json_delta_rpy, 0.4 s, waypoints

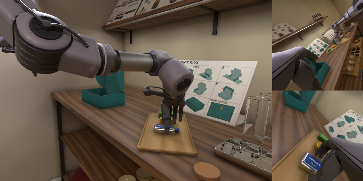R 524 -512 34, 6 4 -100, 86 50 7, 56, tips 15 11 124, 24 82 125, 5 82 125, -14 82 122, -35 82 110. L 395 140 208, 25 -36 -90, -51 74 -44, 96, tips 15 12 123, 26 -106 124, 5 -107 126, -16 -106 122, -40 -103 103. Base. Camera -3 -796 266, 76 62 -18, 63 -78 1

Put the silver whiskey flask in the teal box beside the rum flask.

{"right": {"position": {"x": 0.2, "y": -0.2, "z": -7.4}, "rotation": {"roll": -0.2, "pitch": 0.0, "yaw": 0.0}, "grip": 0.30, "thumb": {"thumb_x": 0.0, "thumb_y": 9.3, "thumb_z": -0.4}, "index": {"index_x": -0.5, "index_y": -10.4, "index_z": 0.0}, "middle": {"middle_x": 0.0, "middle_y": -9.7, "middle_z": -0.5}, "ring": {"ring_x": 1.0, "ring_y": -11.5, "ring_z": 0.1}, "little": {"little_x": 2.2, "little_y": -10.3, "little_z": -0.1}}, "left": {"position": {"x": 0.0, "y": 0.1, "z": -0.1}, "thumb": {"thumb_x": 0.1, "thumb_y": 0.1, "thumb_z": 0.0}, "index": {"index_x": -0.1, "index_y": -0.1, "index_z": 0.3}, "middle": {"middle_x": 0.0, "middle_y": -0.1, "middle_z": 0.0}, "ring": {"ring_x": -0.3, "ring_y": -0.6, "ring_z": -0.4}, "little": {"little_x": -0.1, "little_y": -0.1, "little_z": 0.1}}, "base": {"forward": 0.0, "left": -0.1, "turn_left": 0.0}}
